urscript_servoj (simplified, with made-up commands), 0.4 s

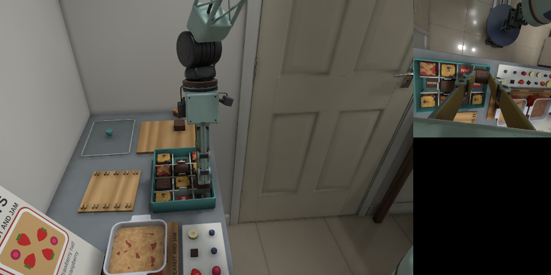R joints 48 37 115 15 40 118, 488 -421 109, 0 26 -97, -2 97 26, 42. Torso joints 171. Camera 534 184 677, -7 -80 -59, -100 9 0
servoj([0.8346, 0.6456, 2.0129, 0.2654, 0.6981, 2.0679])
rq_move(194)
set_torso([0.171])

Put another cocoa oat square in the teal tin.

servoj([0.8354, 0.6504, 2.0089, 0.2766, 0.7174, 2.0584])
rq_move(197)
